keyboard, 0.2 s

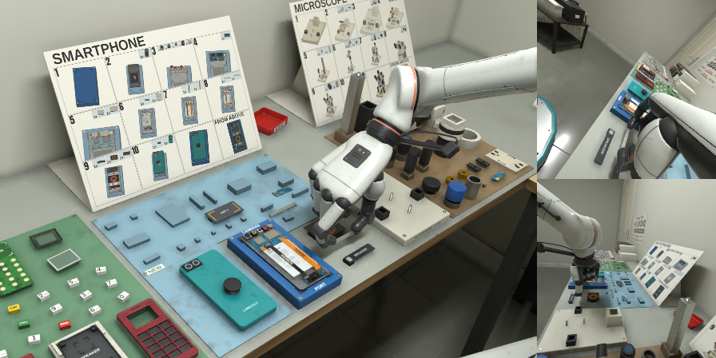R 213 713 861, 0 100 -1, -75 -1 -66, 28, tips 24 33 155, 23 100 157, 9 64 89, -14 61 80, -31 59 73. Base. Camera 740, 6 57 82, 99 -11 0

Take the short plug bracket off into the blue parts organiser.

> d5 f16 w7 x15
